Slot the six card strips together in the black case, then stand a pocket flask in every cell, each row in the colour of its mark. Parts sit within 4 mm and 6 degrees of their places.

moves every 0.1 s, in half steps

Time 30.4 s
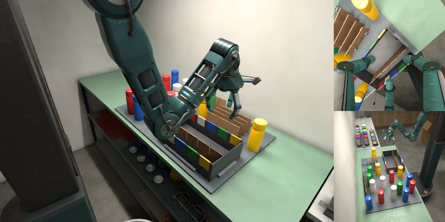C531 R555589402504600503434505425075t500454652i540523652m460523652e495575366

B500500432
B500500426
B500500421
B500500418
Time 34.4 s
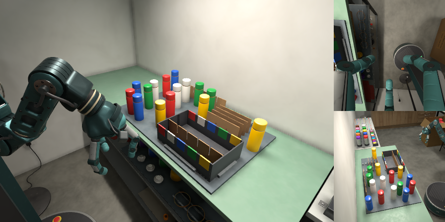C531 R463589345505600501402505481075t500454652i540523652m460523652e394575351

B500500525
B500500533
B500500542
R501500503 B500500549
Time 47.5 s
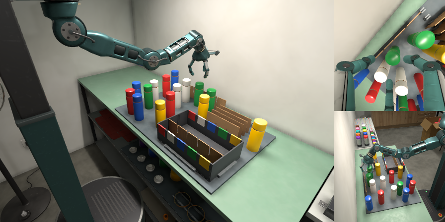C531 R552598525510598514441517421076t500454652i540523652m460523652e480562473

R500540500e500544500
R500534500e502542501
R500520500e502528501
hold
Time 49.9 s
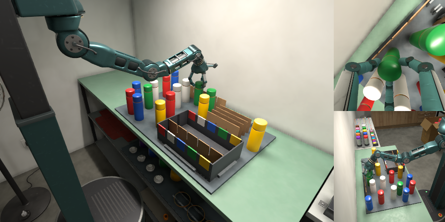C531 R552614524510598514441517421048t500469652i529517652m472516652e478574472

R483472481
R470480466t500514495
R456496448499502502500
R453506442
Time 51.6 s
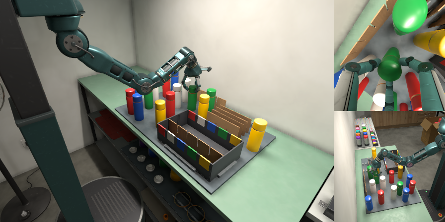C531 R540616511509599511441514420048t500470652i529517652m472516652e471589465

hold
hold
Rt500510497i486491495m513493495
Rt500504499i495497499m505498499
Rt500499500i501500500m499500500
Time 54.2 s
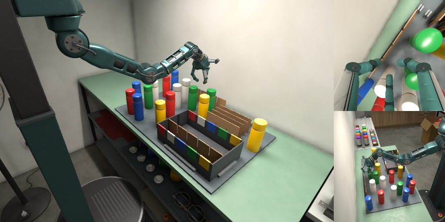C531 R557608525522595520429530436042t500471652i525514652m474515652e476577472

R533582529509512491500t500501500i499499500m501499500
R514574513t500502499i497498499m503498499
R505554504t500498502i504502502m497501502
R500528500t500499501
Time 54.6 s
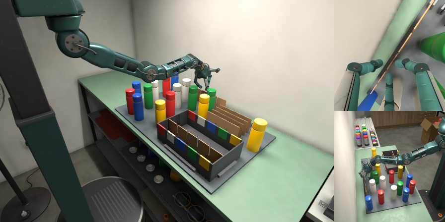C531 R562622529527594522427535441034t500474652i521512651m478513651e476577473

hold
hold
hold
hold
R500516500t500505500i495497500m505497500
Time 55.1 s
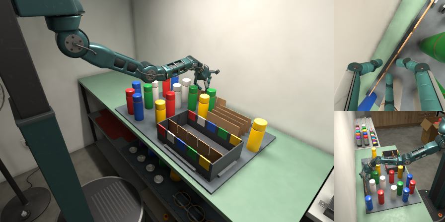C531 R562624529527594523427535441038t500473653i523514653m477514653e476577473

R498532499
R498542499t500505500i495497500m505497500
R500538500t500505500i495497500m505497500
R500524500t500505500i495497500m505497500
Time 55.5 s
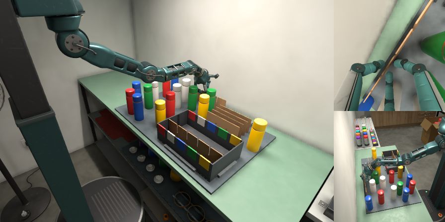C531 R561631529527594522427535441025t500479653i518510653m482510653e476577473

Rt500505500i495497500m505497500
Rt500505500i495497500m505497500
R500500500t500505500i495497500m505497500
Rt500505500i495497500m505497500
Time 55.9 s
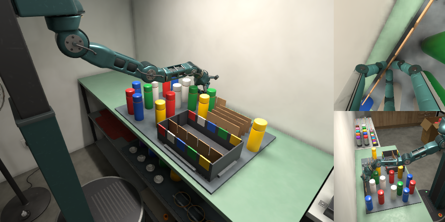C531 R561632529527594523427535441012t500485653i512507653m488507653e476577473

Rt500505500i495497500m505497500
Rt500501499i494497499m506497499
Rt500500499i494496499m506496499
Rt500510495i488493493m512493493
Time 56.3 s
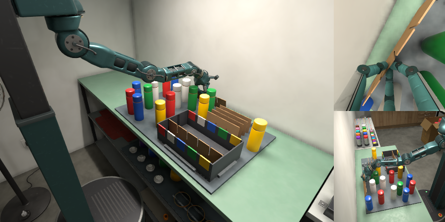C531 R561632529527594523427535441004t500487653i507504653m492504653e476577473

Rt500519490i480488484m520488484
Rt500525485i473484475m527484475
Rt500523486i474485477m526485477
hold
hold
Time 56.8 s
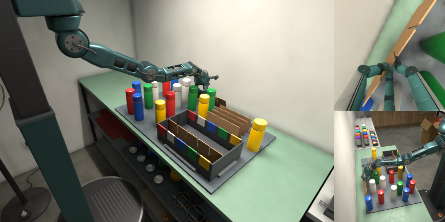C531 R561632529527594523427535441000t500490652i505503651m495503651e476577473

R500496500
R500484500e498486499
R500466500e498470499
R500450500e498462499
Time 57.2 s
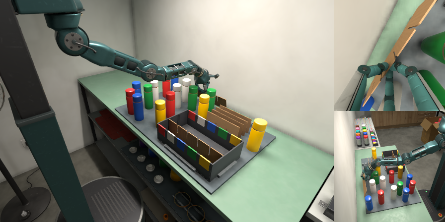C531 R562629529527594523427535441000t500490652i505503651m495503651e476574473

R498450499e498464499
R500456500e498462499
R500460500e498462499
R500464500e500462500
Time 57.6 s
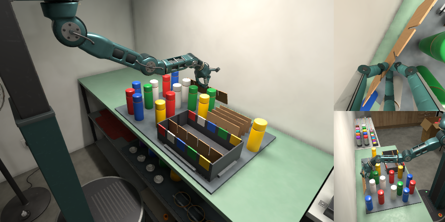C531 R562619529527593523427536441000t500490652i505503651m495503651e476566473

R500464500e498462499
R500464500e500462500
R500470500e500460500
Re500472500
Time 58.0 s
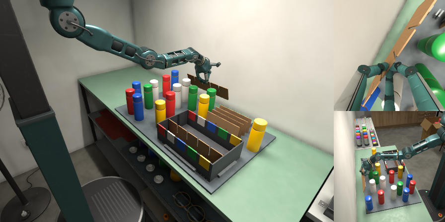C531 R562612529527593523427535441000t500490652i505503651m495503651e476559473

hold
hold
hold
hold
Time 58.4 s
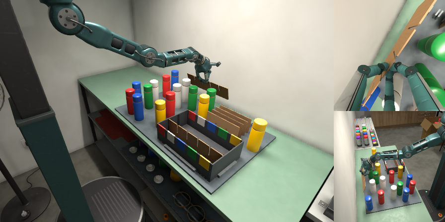C531 R562612529527594523427535441000t500490652i505503651m495503651e476557473

R499478497
R499454493
R497420479
R491402458498500504500
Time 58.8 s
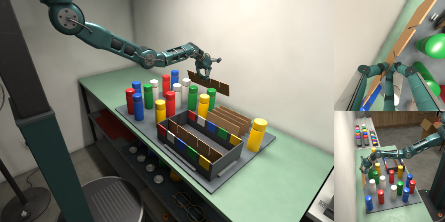C531 R561604527527593523427536441000t500490652i505503651m495503651e475559472

R484408426495500506500
R480426397494500508500
R477456378492500512500
R475474368492500512500
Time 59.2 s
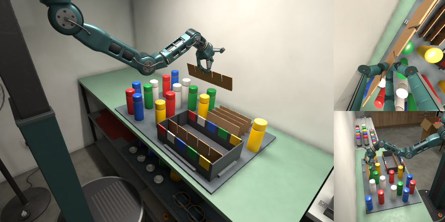C531 R557588509523595519426530440000t500490652i505503651m495503651e475565463

R474486365494500513500
R474486365494500513500
R473486367491500514500
R473488367491500514500
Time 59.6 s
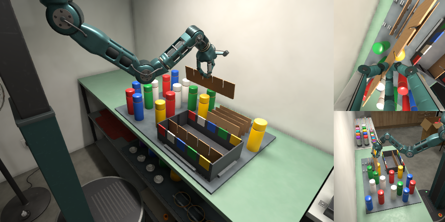C531 R552585481516598515424521439000t500490652i505503651m495503651e475569450

R474488365491500514500
R474488365492500512500
R475488364492500512500
R474492365494500513500
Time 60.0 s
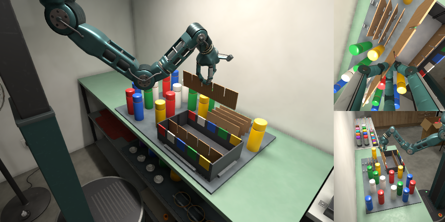C531 R546583454508599510422512439000t500490652i505503651m495503651e477570437

R474510370492500512500
R476534380492500512500
R481570406494500508500
R487592438497500507500
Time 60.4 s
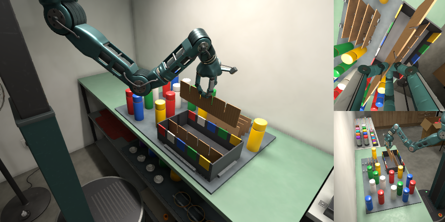C531 R541589429501600505421504438000t500490652i505503651m495503651e474571425

R492586470
R499560488
R501532498
hold
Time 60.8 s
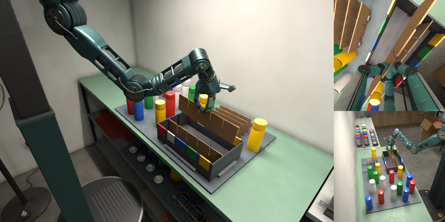C531 R540603425499600505421502438000t500490652i505503651m495503651e469576424

hold
hold
hold
R500502500
R500506500
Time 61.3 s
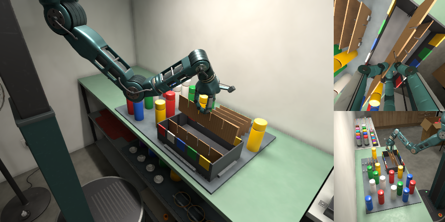C531 R540603425499600505421502438000t500490652i505503651m495503651e469576424

R500518500
R501528498
R504524497
R505512494
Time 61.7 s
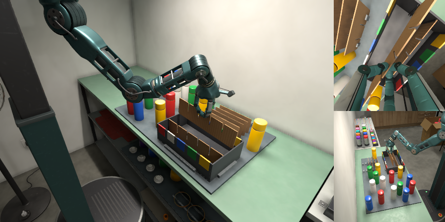C531 R540608425499600505421502438000t500490652i505503651m495503651e468577424

R504506497497500496500
R499506502495500496500
R496508505495500496500
R496508505495500496500
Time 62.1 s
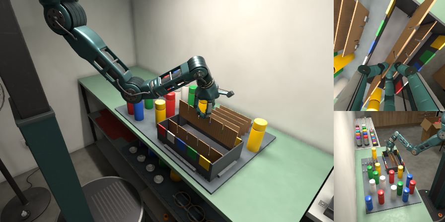C531 R540609425501600502421502438000t500490652i505503651m495503651e467578425

hold
R498504504
R499516502t500523486
R499526502
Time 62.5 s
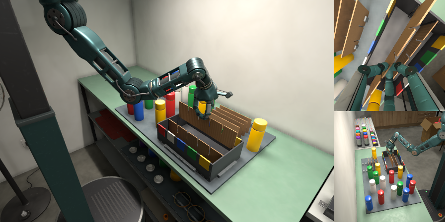C531 R540612426502600501421502438000t500490652i505503651m495503651e465580426

R500522500
R500508500
hold
hold
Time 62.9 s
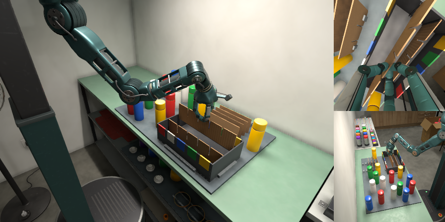C531 R540614426502600501422502438000t500490652i505503651m495503651e465580426

R500514500
R500532500
R500552500
R500562500
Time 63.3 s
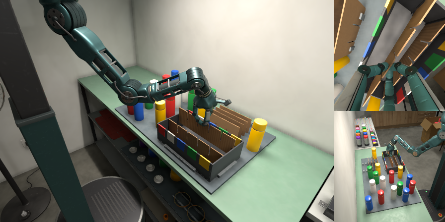C531 R540621425502600501421502438000t500490652i505503651m495503651e463582426

R500560500
R500548500
R500534500
R500522500
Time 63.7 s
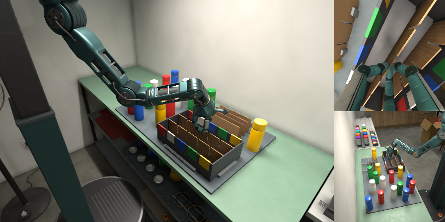C531 R540630425502600501421502438000t500490652i505503651m495503651e461583427

R500510500
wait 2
Rt500512494i486492491m514492491
Rt500499500i499500500m501500500
Ri501500500m499500500
Rt500499500i501501500m499501500
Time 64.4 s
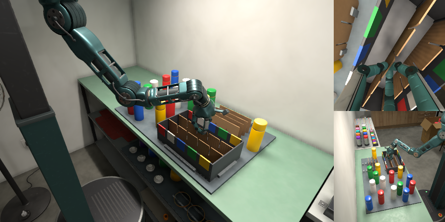C531 R540631425502600501421503438002t500487652i507504652m493504652e461583427

Rt500499499i501501499m499501499
Rt500498499i502501499m498501499
Rt500491500i510506500m490506500
R500494500t500485500i517510500m483510500
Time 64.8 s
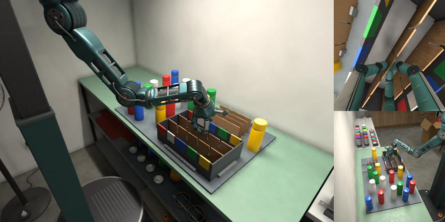C531 R540631425502600501421502438009t500484652i510506651m490506651e461583427

R500476500t500488501
R499454502t500494501i509505501m491505501
R493424510i503502501m497502501
R483404525m500500501
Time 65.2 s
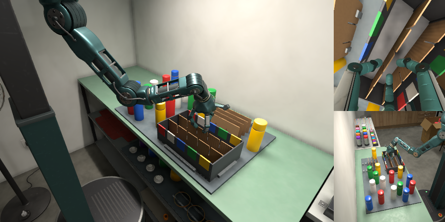C531 R540622426503600501422503438039t500472653i524514652m476514652e462583427

R466402548500498500500
R448412571
R437422585502498501500
R434426591503498499500
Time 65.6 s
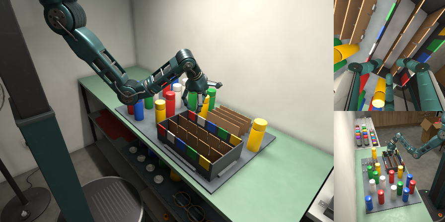C531 R531604439503600501422504437039t500472653i524514652m476514653e461584432

R436432587
R440440580502498501500
R454454562502498501500
R470468543
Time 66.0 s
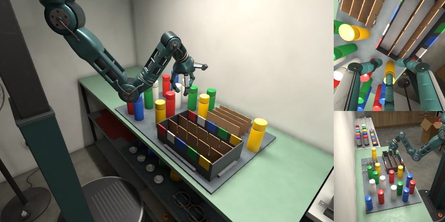C531 R519591455505600502423505436039t500472653i524514652m476514653e460585439

R485484522
hold
hold
R500500500
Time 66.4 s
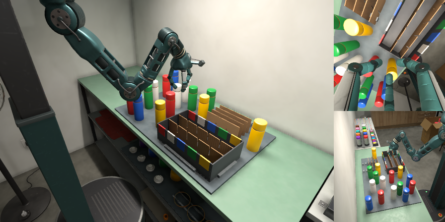C531 R517589457504600503423505436039t500472653i524514652m476514653e460584441

hold
B500500506
B500500516
B500500530
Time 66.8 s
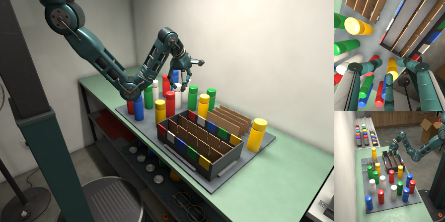C531 R516589459504600503424505435039t500472653i524514652m476514653e460584442

R499500502 B500500542
R498500504500498500500 B500500553
B500500561
R499500502 B500500569
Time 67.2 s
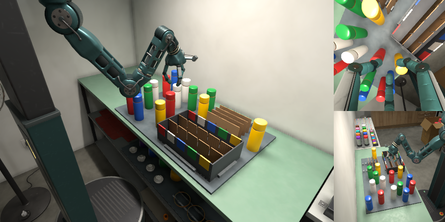C531 R510589476504600504435505424039t500472653i524514652m476514653e457584450

B500500575
B500500580
R499500502 B500500583
B500500583
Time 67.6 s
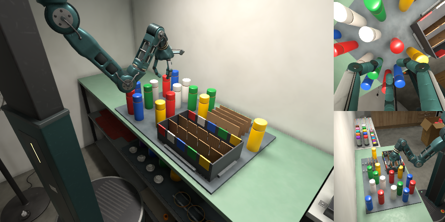C531 R496589500503600504453505412039t500472653i524514652m476514653e449584463

B500500582
B500500579
B500500573
B500500566
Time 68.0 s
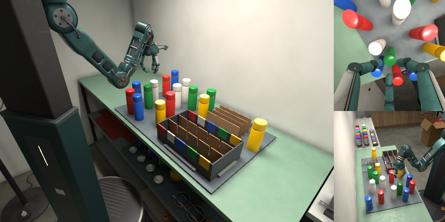C531 R476589520502600505474505404039t500472653i524514652m476514653e439584474

R501500498 B500500558
B500500548
B500500537
R503500499 B500500525
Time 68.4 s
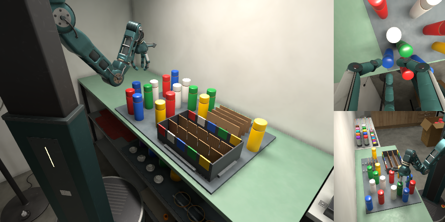C531 R461589530501600505488505401039t500472653i524514652m476514653e431584479

B500500512
R503498499 B497500503
B489500499
B477500499
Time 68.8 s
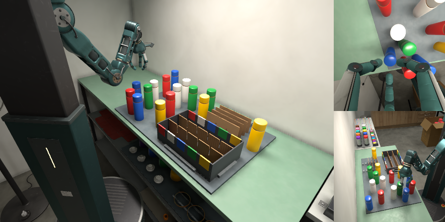C531 R459589531501600505490505401039t500472653i524514652m476514653e430584479

B466500500
R498496490 B456500500
B448500500
B440500500
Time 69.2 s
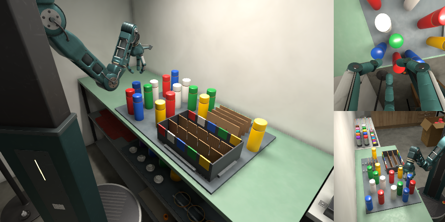C531 R457589514501600505490505401039t500472653i524514652m476514653e428584462

B435500500
B431500500
B429500500
B428500500
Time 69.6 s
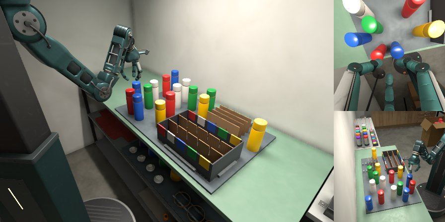C531 R454589486501600505490505401039t500472653i524514652m476514653e425584434

B430500500
B432500500
B437500501
B444500501
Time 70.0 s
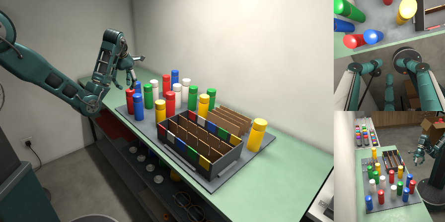C531 R452589458501600505490505401039t500472653i524514652m476514653e423584407

B453500500
B462500500
B471500500
B482500500
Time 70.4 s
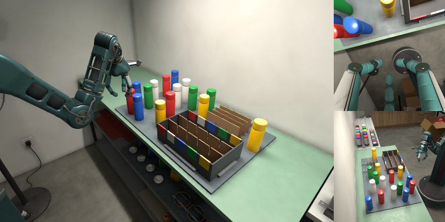C531 R450589441501600505490505401039t500472653i524514652m476514653e421584390

hold
B499500494
B501500483
B500500470
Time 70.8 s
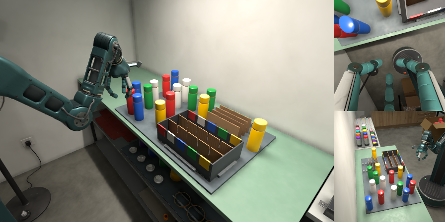C531 R451589439501600505489505401039t500472653i524514652m476514653e422584388

R504498497500502500500 B500500458
R503498495 B500500448
B500500439
R500502500 B500500431
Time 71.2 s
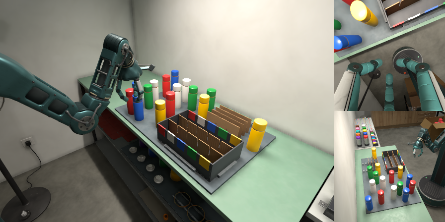C531 R466589428502600505474505404039t500472653i524514652m476514653e429584382

R502502501 B500500425
B500500421
B500500418
B500500416
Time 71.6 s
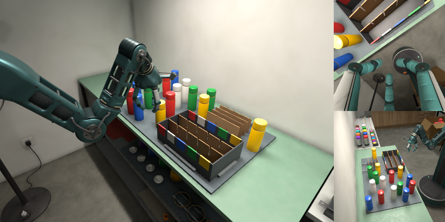C531 R486589409503600504454505412039t500472653i524514652m476514653e439584372

B500500417
B500500420
B500500423
B500500430
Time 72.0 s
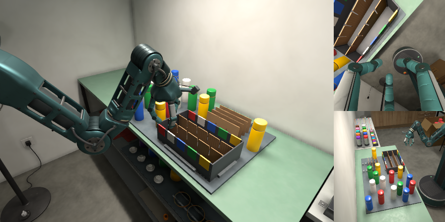C531 R501589384503600503434505425039t500472653i524514652m476514653e447584359

B500500438
B500500447
B500500457
R499498502 B500500467
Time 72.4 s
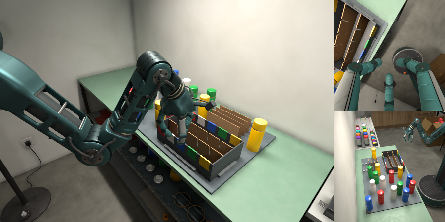C531 R508589365504600503423505436039t500472653i524514652m476514653e451584349

B500500479
R498500504
B507500499
B519500501
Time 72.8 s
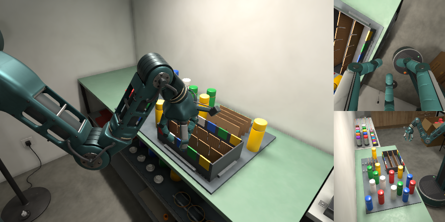C531 R509589361504600503421505439039t500472653i524514652m476514653e452584347

B533500501
B545500501
B555500501
B562500501
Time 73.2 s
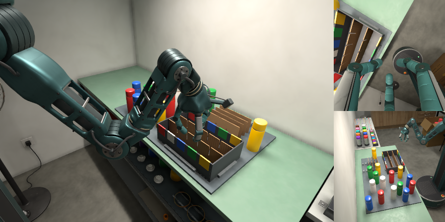C531 R522589372504600503421505439039t500472653i524514652m476514653e465584357

B566500500
B566500500
B564500500
B558500501
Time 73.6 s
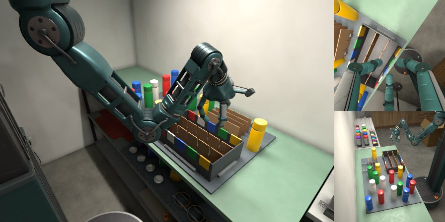C531 R544589389504600503421505439039t500472653i524514652m476514653e486584374

B549500501
B538500500
B525500500
hold
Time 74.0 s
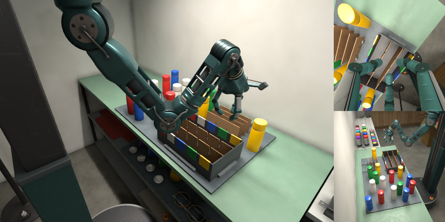C531 R557590400504600502421504439039t500472653i524514652m476514653e499584384

hold
hold
hold
hold
